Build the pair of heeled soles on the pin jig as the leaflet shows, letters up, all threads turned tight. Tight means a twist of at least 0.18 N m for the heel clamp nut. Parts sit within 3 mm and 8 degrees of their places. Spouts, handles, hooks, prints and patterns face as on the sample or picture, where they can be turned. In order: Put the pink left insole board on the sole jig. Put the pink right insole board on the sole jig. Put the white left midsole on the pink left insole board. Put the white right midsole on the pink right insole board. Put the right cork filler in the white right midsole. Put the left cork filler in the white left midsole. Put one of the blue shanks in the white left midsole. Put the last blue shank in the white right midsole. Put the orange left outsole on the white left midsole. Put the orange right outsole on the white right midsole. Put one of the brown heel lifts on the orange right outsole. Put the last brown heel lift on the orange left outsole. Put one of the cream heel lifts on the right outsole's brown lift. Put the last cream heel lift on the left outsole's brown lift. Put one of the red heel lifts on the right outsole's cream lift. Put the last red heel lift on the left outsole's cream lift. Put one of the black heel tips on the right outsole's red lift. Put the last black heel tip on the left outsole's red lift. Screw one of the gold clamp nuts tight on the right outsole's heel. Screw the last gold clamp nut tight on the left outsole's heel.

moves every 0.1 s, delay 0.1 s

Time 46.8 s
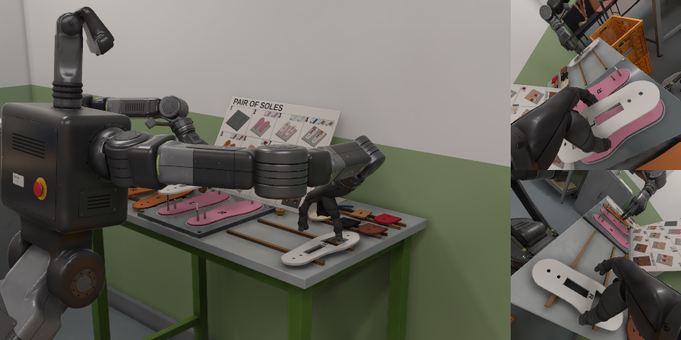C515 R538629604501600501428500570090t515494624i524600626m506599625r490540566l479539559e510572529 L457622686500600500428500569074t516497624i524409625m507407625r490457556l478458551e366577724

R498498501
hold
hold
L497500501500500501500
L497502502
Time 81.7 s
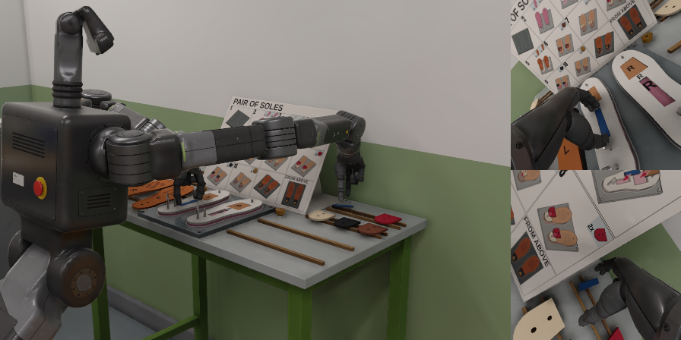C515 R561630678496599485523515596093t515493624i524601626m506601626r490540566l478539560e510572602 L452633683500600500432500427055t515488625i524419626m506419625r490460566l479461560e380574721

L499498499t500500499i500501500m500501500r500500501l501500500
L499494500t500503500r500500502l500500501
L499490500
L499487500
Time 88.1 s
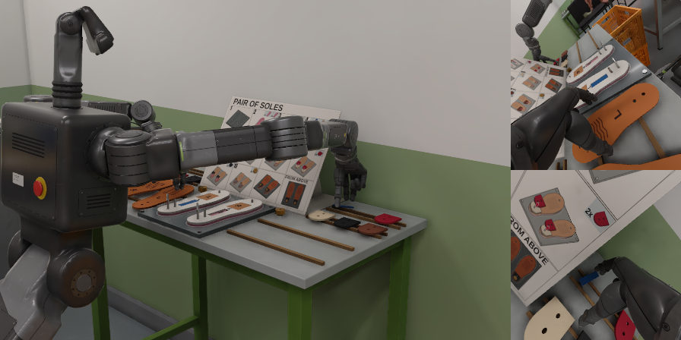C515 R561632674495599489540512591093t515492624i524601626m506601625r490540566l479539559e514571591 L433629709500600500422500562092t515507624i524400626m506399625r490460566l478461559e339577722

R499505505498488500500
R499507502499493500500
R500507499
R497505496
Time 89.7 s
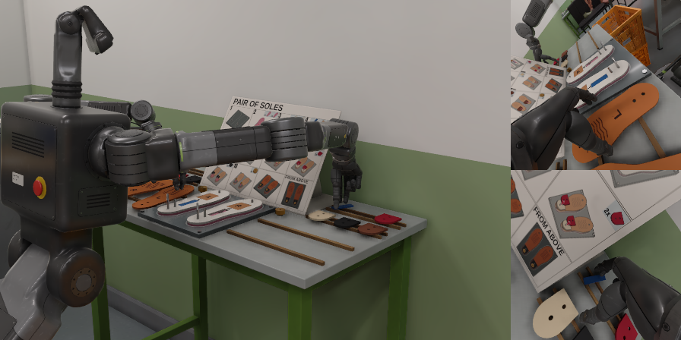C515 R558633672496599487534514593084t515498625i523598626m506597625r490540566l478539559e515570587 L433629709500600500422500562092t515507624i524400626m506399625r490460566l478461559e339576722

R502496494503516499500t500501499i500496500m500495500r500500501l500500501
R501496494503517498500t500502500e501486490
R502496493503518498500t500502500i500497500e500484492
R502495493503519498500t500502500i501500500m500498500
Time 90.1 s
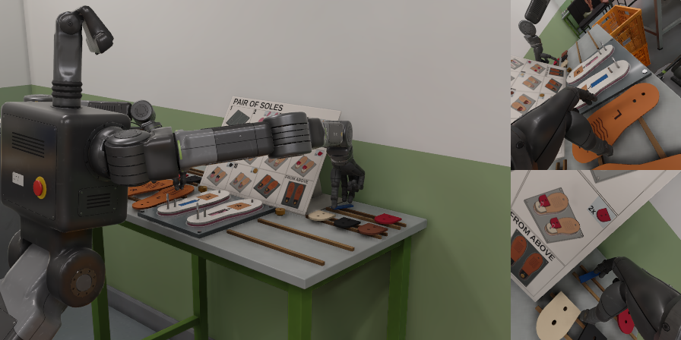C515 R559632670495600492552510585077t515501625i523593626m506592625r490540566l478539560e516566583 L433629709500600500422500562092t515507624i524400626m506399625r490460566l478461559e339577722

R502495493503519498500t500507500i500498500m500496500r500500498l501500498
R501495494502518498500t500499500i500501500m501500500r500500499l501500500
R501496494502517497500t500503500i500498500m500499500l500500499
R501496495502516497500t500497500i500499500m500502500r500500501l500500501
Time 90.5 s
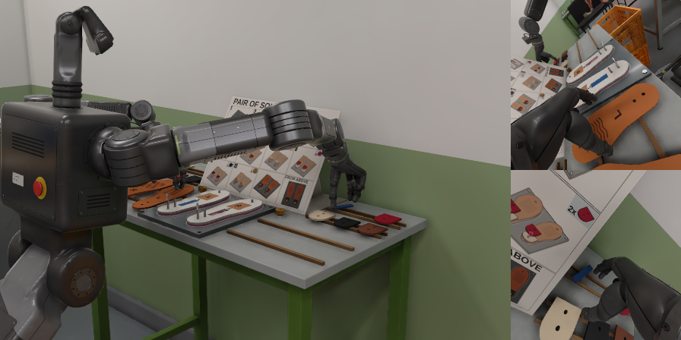C515 R560630667496600496572505569070t515505625i524592626m506589625r490540565l479539559e516561581 L433629709500600500422500562092t515507624i524400626m506399625r490460566l478461559e339577722

R501496495502514498500e500499498
R501496495501512499500e501504499
R501497496501511499500m500501500e500502500
hold
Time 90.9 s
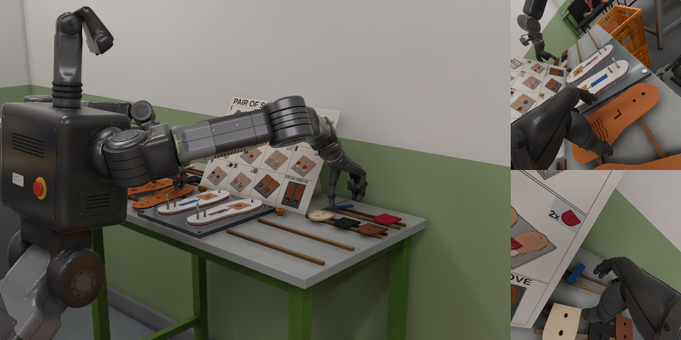C515 R560629666499600499584501554073t515503625i524591626m506590625r490540566l479539560e516560580 L433629709500600500422500562092t515507624i524400626m506399625r490460566l478461559e339577722

R499499499500503499500
hold
R499499499
hold
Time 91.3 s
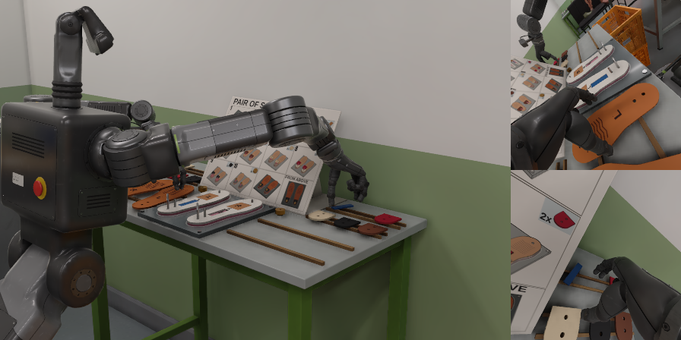C515 R561629665500600500588500548073t515502625i524591626m506591625r490540566l479539560e516559580 L433629709500600500422500562092t515507624i524400626m506399625r490460566l478461559e339577722

R499499501t500493500i500506500m500507500
R498500507500501500500
R497503516500503500500
R495505525500505500500
R495507527500505500500
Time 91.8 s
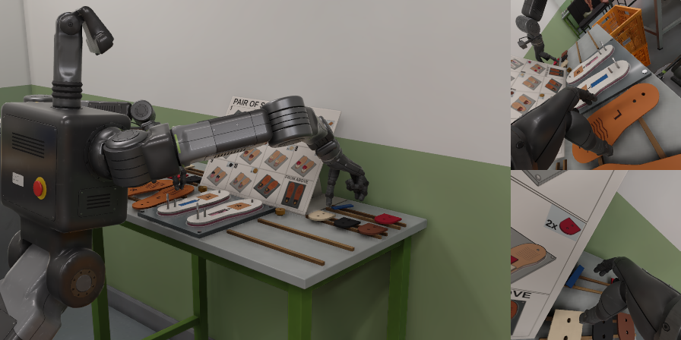C515 R560630670500600500589500546086t515496625i524597626m506598625r490540566l479539560e514561587 L433629709500600500422500562092t515507624i524400626m506399625r490460566l478461559e339577722

R495510523501505500500
R497512515
R499512506
R500510500
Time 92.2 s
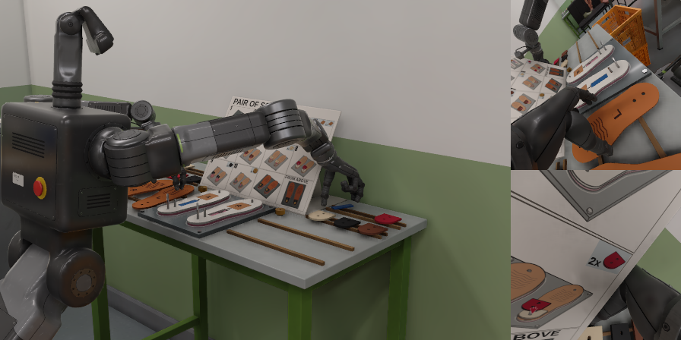C515 R559634678500600500591500541087t515495625i524597626m506598625r490540566l479539560e512564594 L433629709500600500422500562092t515507624i524400626m506399625r490460566l478461559e339577722

R500509498
R500505498t500504500i500496500m500495500
R500502499
Rm500495500
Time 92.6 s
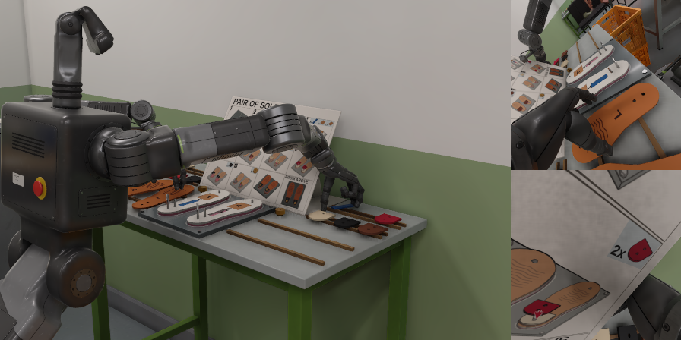C515 R559638678500600500591500541085t515496625i524596626m506597625r490540566l479539560e512566595 L433629709500600500422500562092t515507624i524400626m506399625r490460566l478461559e339577722

Rt500503500i500497500m500495500
R499498499i500497500m500495500
Rt500503500i500497500m500495500
Ri500497500m500495500
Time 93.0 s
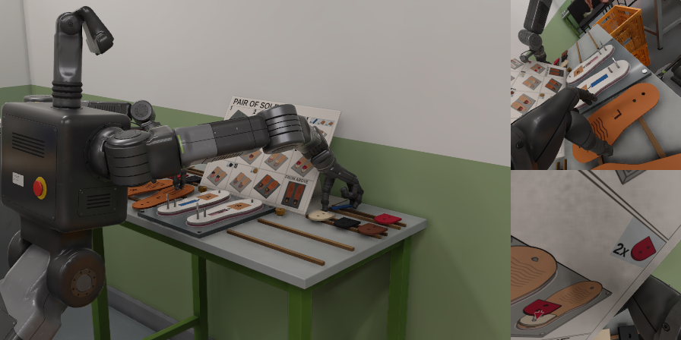C515 R559638678500600500591500541074t515501625i524591626m506590625r490540566l479539560e512566595 L433629709500600500422500562092t515507624i524400626m506399625r490460566l478461559e339577722

Rt500502500i500497500m500495500
Rt500502500i500497500m500495500
Rt500502500i500497500m500495500
R500496499t500502500i500497500m500495500
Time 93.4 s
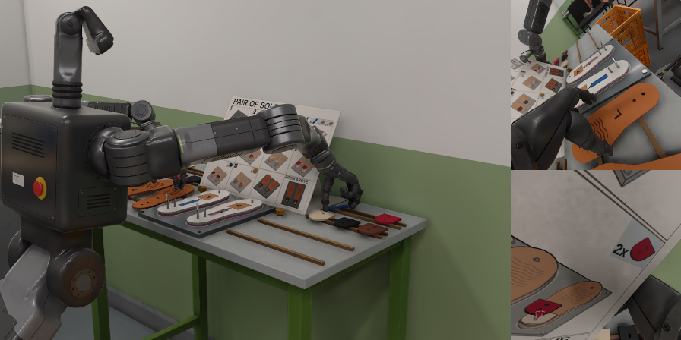C515 R559638678500600500591500541066t515504625i524587626m506583625r490540566l479539560e512566595 L433629709500600500422500562092t515507624i524400626m506400625r490460566l478461559e339577722

R499490499t500503500i500497500m500495500e499494502
R496481495t500498500i500496500m501500500e500486495
R491473489500499500500i500496500m500501500
R483474478500497500500i500496500
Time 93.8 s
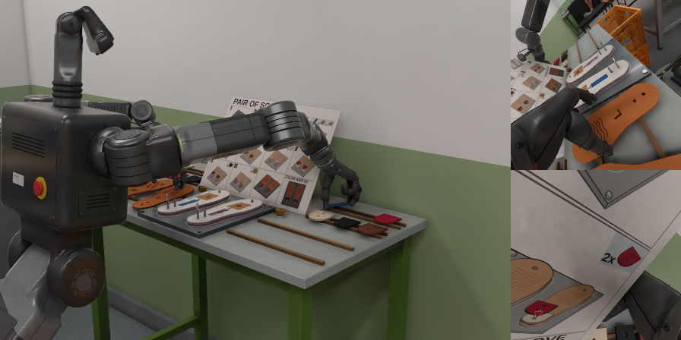C515 R558633677500600500591500541064t515503625i524583626m507581626r490540566l479539560e513561592 L433629709500600500422500562092t515507624i524400626m506399625r490460566l478461559e339576722

R474480468500495500500t500498500i500496500
R468488460500494500500i500495500e507483454 Le500500500
R464493458500494500500i500495500e505486453 Le500500500
R459494461499493501500t500498500i500494500e502489457
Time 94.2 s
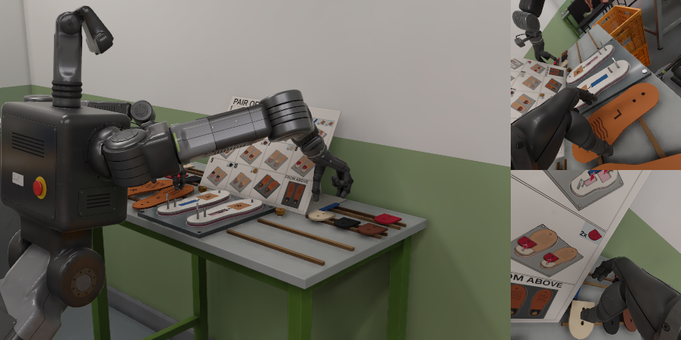C515 R548626665501600501588499547064t515501625i524578626m506582626r490540566l479539560e515554574 L433629709500600500422500562092t515507624i524400626m506399625r490460566l478461559e339576722

R454495468499493501500i500494500e501494464
R450494477499493501500i500494500e499494475 L500499500
R446493486500492500500t500498500i500494500e498494487
R444496494499492500500i500494500e498493498
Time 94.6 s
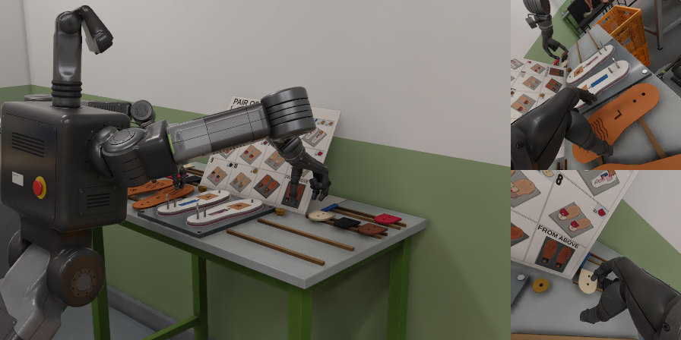C515 R529624653500600500583499555062t515499625i524571626m506582626r490540566l479539560e515552563 L433629709500600500422500562092t515507624i524400626m506399625r490460566l478461559e339577723

R444494501500493501500i500494500e497491509
R444495506499493501500t500498500i500494500e497490518
R445494509500493501500i500494500e495490525
R445495511500493500500i500493500e494489530
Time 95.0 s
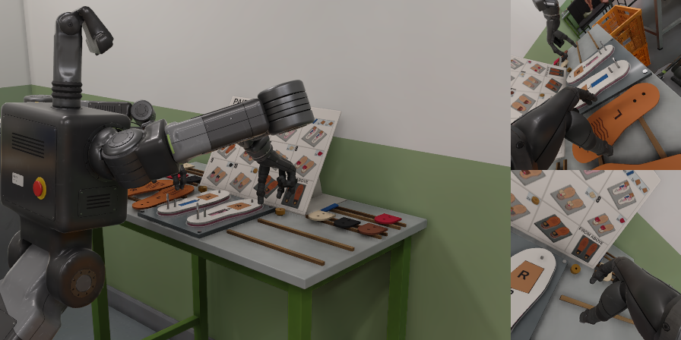C515 R510622654500600500578500562060t515497625i524564626m506582626r490540566l479539560e514549566 L433629709500600500422500562092t515507624i524400626m506399625r490460566l478461559e339577722

R445495512500494500500t500499500i500493500e493489533
R447495513500494500500t500499500i500493500e491490536
R449500511499494501500i500493500e490493537
R460509509500495501500t500501500i500498499m500498499e491500534
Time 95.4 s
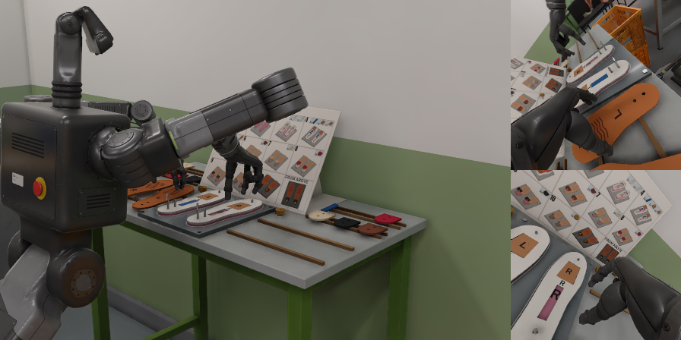C515 R486621659501600500572499570058t515495625i524555626m506582626r490540566l479539560e510544583 L433629709500600500422500562092t515507624i524400626m506399625r490460566l478461559e339577723

R472521506500496501500t500507501i499497498m500496499r500500498l500500499
R485526502t500504500i500498499m500495500r500501500l501500500
R494522500m500496500l501500500
R499513499t500501499m500496500r500500501
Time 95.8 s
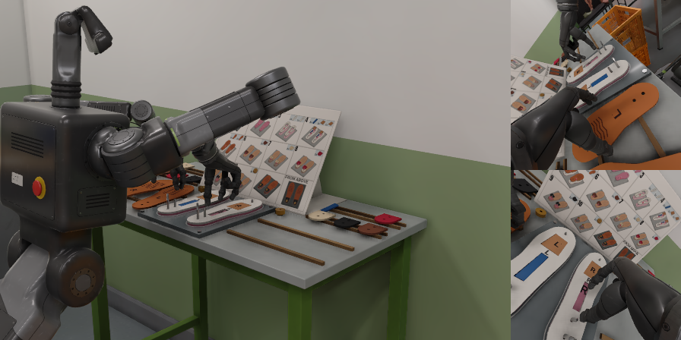C515 R476628662500600500569500573051t513498625i523552625m506578625r490540566l479539559e509547591 L433629709500600500422500562092t515507624i524400626m506399625r490460566l478461559e339577722

R499513496t502504500i500499500m500495500
Rt503505500
Rt503507501m500496500
Rt504507501m500495500
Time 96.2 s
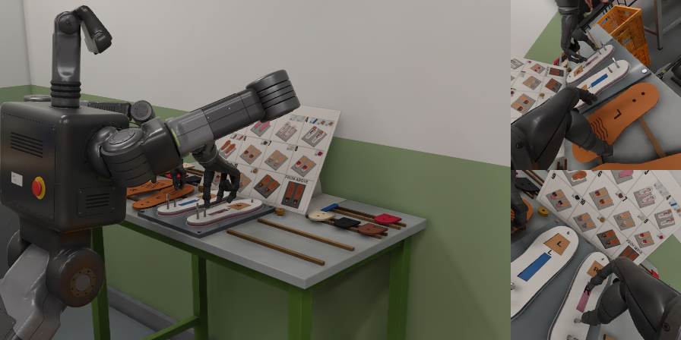C515 R475628662498600499568503573048t511499624i524551625m506573625r490540566l479539560e509548591 L433629709500600500422500562092t515507624i524400626m506399625r490460566l478461559e339577722

Rt504507500
Rm500495500
Rt504507500m500495500
Rt504508500m500495500
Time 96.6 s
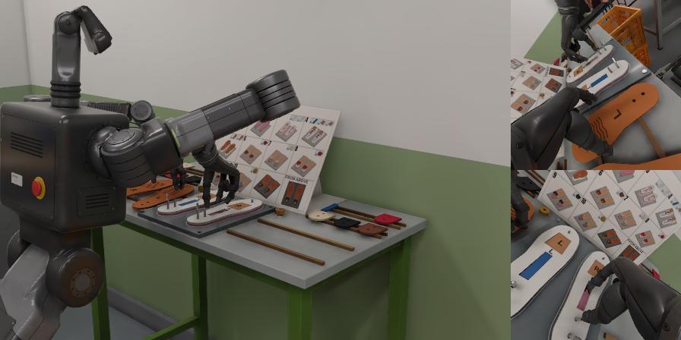C515 R475628662497600498568504573042t511501624i524550625m506567625r490540566l479539560e509548591 L433629709500600500422500562092t515507624i524400626m506399625r490460566l478461559e339577722

Rt504508500m500495500
Rt504509500m500495500
Rm500495500
Rt504509500m500495500
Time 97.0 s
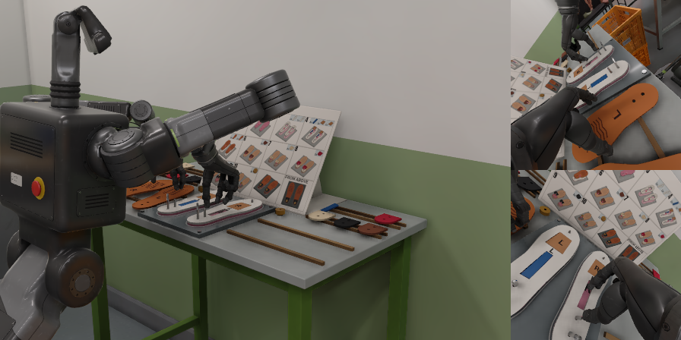C515 R475628662497600498568504573038t511502624i524550625m506561625r490540566l479539560e509548591 L433629709500600500422500562092t515507624i524400626m506399625r490460566l478461559e339577722

Rm500495500
Rt504510500m500495500
Rm500495500
Rm500495500
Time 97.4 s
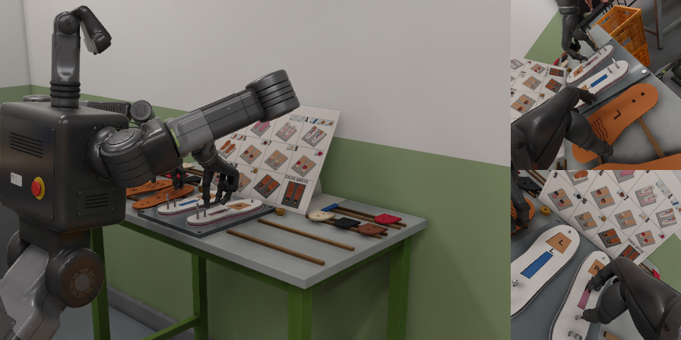C515 R474628662497600498568504573034t511503624i524550625m506555625r490540566l479539560e509548591 L433629709500600500422500562092t515507624i524400626m506399625r490460566l478461559e339577722

hold
hold
Rt504510500
Rt504512500
hold
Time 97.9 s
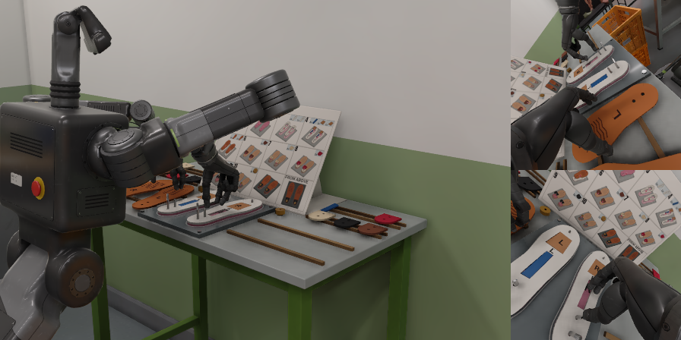C515 R474628662497600498568504573032t511503624i524550625m506550625r490540566l479539560e509548591 L433629709500600500422500562092t515507624i524400626m506399625r490460566l478461559e339577722

Rt504514500
hold
hold
R504512499
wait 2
Rt504512500m500499499
Rt504516500i499497499m500497498r500500498l500500499
Rt504521499i499495498m500495497r500500497l500500497
Rt504522499r500500497
Ri499497499r500500497l501500497
Rt504522499m500499500r500500497l501500497
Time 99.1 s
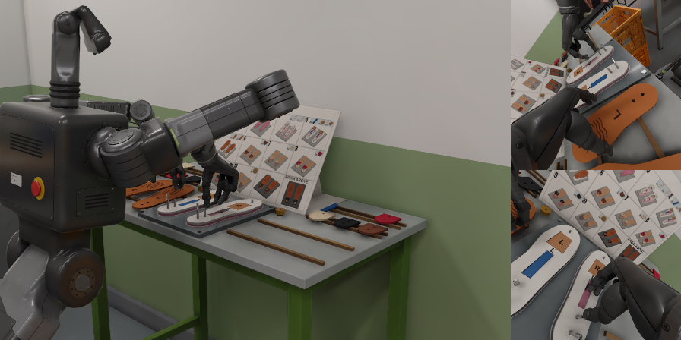C515 R474628661497600498568504573026t511504624i523546623m506546622r490540563l479539557e509548591 L432629708500600500422500562092t515507624i524400626m506399625r490460566l478461559e339577722

Rr500500497
Rt504523499r500500497l500500498
Rr500500497l500500498
Rl500501498
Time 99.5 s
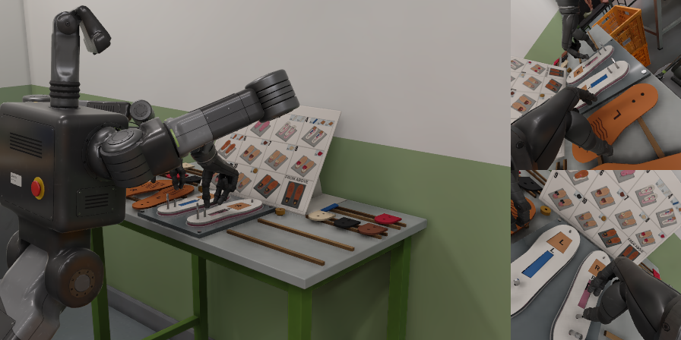C515 R474628661497600498568504573025t511505624i522545623m506545623r491540560l479539554e509548591 L432629708500600500422500562092t515507624i524400626m506399625r490460566l478461559e339577722

Rt505524499r500501498l500501498
hold
Rr499501499l500501499
Rr499501499
Rl500501499
Rr500501499l500501499
Rr500501499
Rr500502499
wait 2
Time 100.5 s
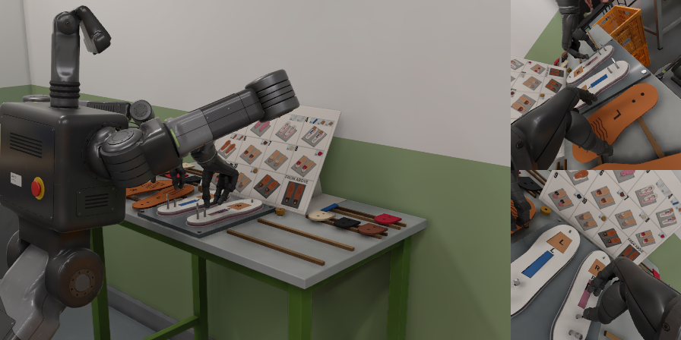C515 R474628661497600498568504573025t511505624i522545623m506545623r490543556l478542551e509548591 L432629708500600500422500562092t515507624i524400626m506399625r490460566l478461559e339577722

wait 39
R505506500t504521499i501504501m500505501r500500501l500500501
R505501500t504509501i503523505m501524505r500499502l501498502
R505496500t503492501i505544504m501539505r500498505l501498505
R501487499t501477500i502541501m500545501r500498508l501498507
R500483498i499526498l500499506e497488495
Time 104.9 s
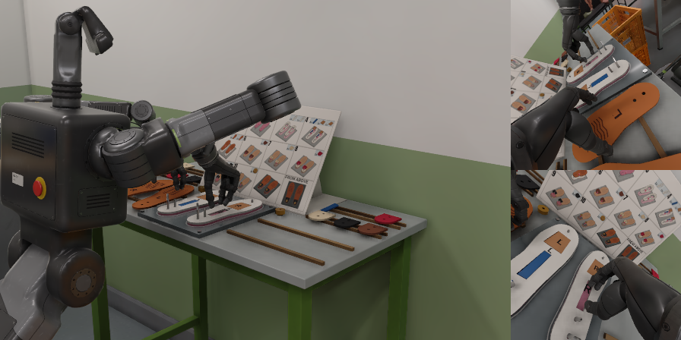C515 R476628662499600499569502573051t515509625i526576629m507574628r490541559l479540554e509547591 L433629709500600500422500562092t515507624i524400626m506399625r490460566l478461559e339577723

R501482498i497515497r500499505
R509483497501500500500r500500502l500500502
R519485494502501501500
R534491490503502502500m500501500r500500501
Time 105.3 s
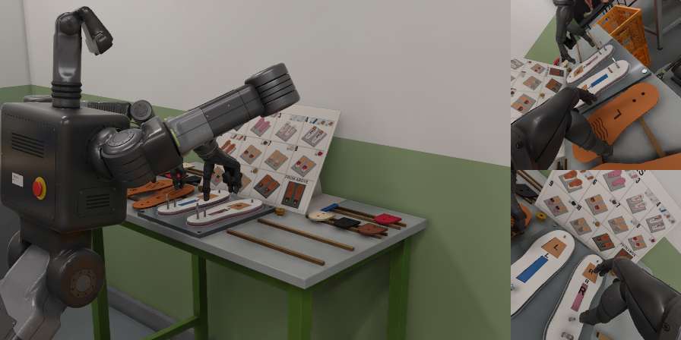C515 R477622662500600500569500573084t515497624i524596626m506597625r490540565l479539559e509544588 L433629709500600500422500562092t515507624i524400626m506399625r490460566l478461559e339577722

R545498487504503502500e513510456
R553502485504503502500e512514452
R555502485505503503500e509516451
R556503485505503503500e506517454
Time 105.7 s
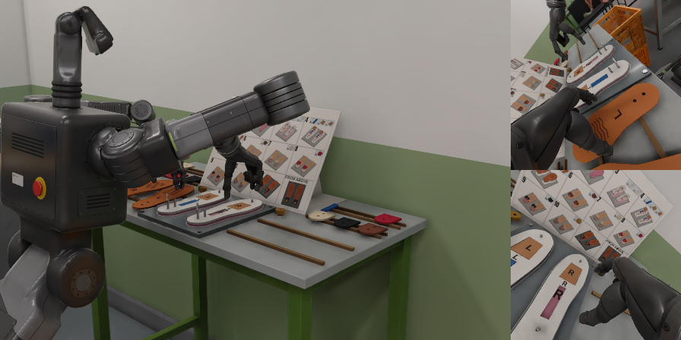C515 R496620657497600505571499570086t515496624i523597625m506598625r490540566l479539560e514549566 L433629709500600500422500562092t515507624i524400626m506399625r490460566l478461559e339577722

R557502487505503503500
R557502490505503502500
R557502494505503502500
R556503501505503503500e501509490
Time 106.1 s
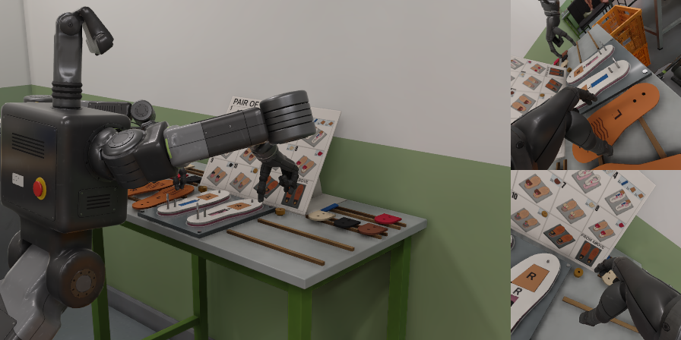C515 R515621653493599512574497568086t515496624i523597625m506598625r490540566l479539560e515554555 L433629709500600500422500562092t515507624i524400626m506399625r490460566l478461559e339577723

R555502508506504503500e502507503
R551502518506504502500e503504514
R547503526506504502500
R542502536505503502500
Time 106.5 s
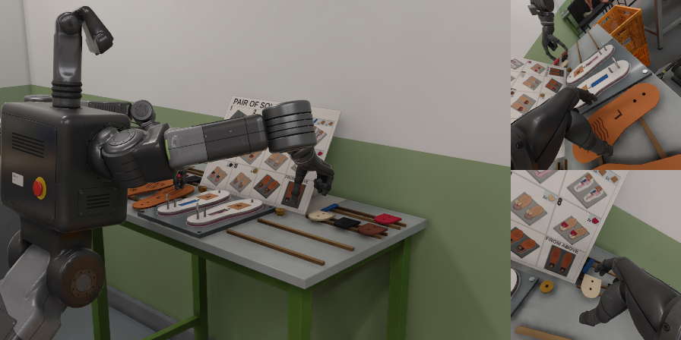C515 R540623657489597520577495563086t515496624i523598625m506598625r490540566l479539560e516557557 L433629709500600500422500562092t515507624i524400626m506399625r490460566l478461559e339577722

R537502541505503502500
R531505540505503501500e501511544
R526509534505503501500e499512539
R516512522
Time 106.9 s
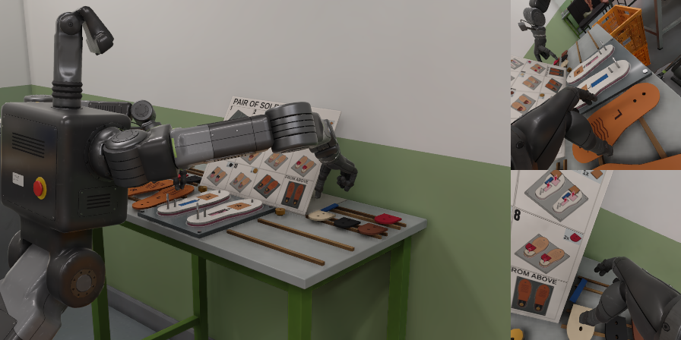C515 R553624671487596526580494560086t515496624i523598625m506598625r490540566l479539560e517561570 L433629709500600500422500562092t515507624i524400626m506399625r490460566l478461559e339577723

R507512511
R501508503
hold
hold
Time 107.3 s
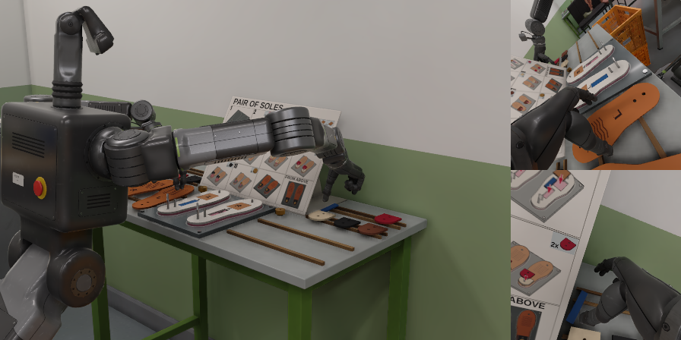C515 R558629677487595528580493559086t515496624i523598625m506598625r490540566l479539560e517564577 L433629709500600500422500562092t515507624i524400626m506399625r490460566l478461559e339577722

hold
R497502502
R496505504
R495511506500501501500
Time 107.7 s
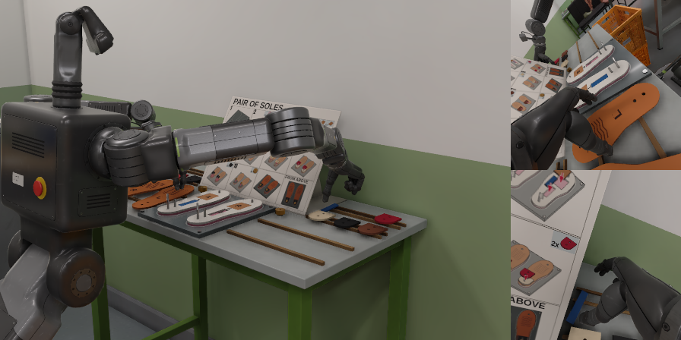C515 R558629677487595529581493559086t515496624i523598625m506598625r490540566l479539560e517564578 L433629709500600500422500562092t515507624i524400626m506399625r490460566l478461559e339577722

R494513507
R495513505
R497509502
R499505500
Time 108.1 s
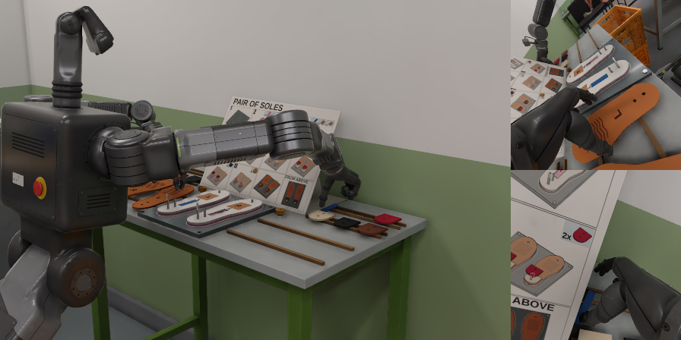C515 R556634680487595529581494558086t515496624i523598625m506598625r490540566l479539560e517567581 L433629709500600500422500562092t515507624i524400626m506399625r490460566l478461559e339577722

R499502500
R499501499
R499501499
hold
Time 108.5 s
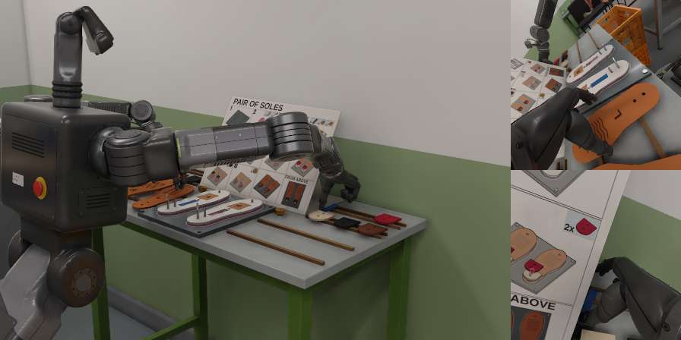C515 R556636680487595529581494558086t515496624i523598625m506598625r490540566l479539560e517568581 L433629709500600500422500562092t515507624i524400626m506399625r490460566l478461559e339577722

hold
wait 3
R499500499
hold
hold
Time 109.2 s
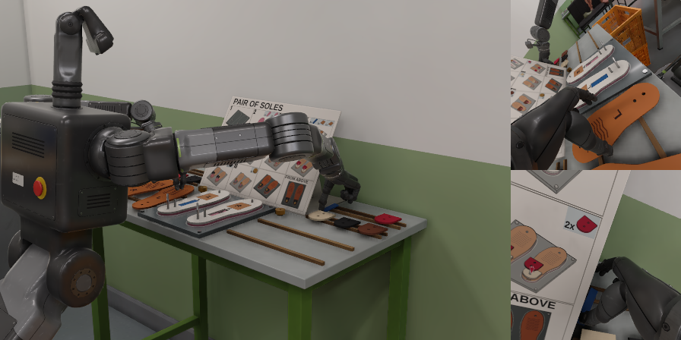C515 R556637680487595529581494558086t515496624i523598625m506598625r490540566l479539560e517568581 L433629709500600500422500562092t515507624i524400626m506399625r490460566l478461559e339577722

R500500499
hold
R499501499
R499499499
